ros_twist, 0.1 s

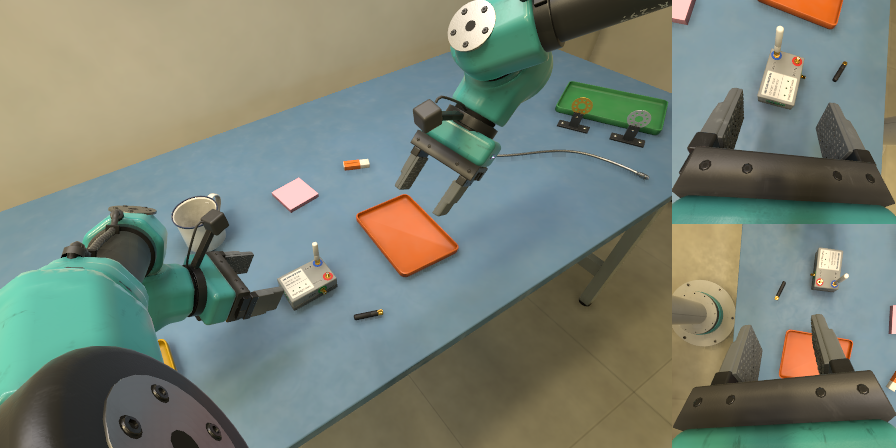R 616 -77 223, 3 61 -80, 97 18 17, 54. L 722 157 103, 5 -82 -56, -100 -5 -1, 78. Camera 343 240 599, 58 -36 -73, -58 -81 -6

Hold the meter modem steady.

right_twist: {linear: {x: 0.057, y: 0.060, z: -0.034}, angular: {x: -0.25, y: 0.00, z: 0.20}}
right_gripper: {position: 0.050}
left_twist: {linear: {x: 0.012, y: -0.037, z: -0.063}, angular: {x: -0.36, y: -0.04, z: -0.37}}
left_gripper: {position: 0.078}
